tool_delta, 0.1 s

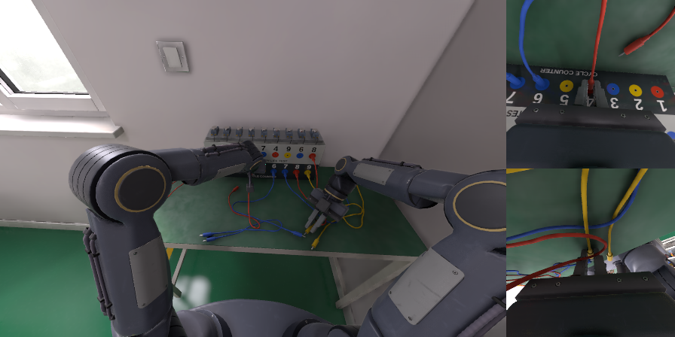R 194 519 296, -45 82 -37, 64 0 -77, 11. L -9 479 525, 2 82 57, -100 -1 6, 11. Base. Camera 1335, 0 66 75, 100 0 0

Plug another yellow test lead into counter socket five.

R501499500500500500490 L499500501501500499489 B500500500
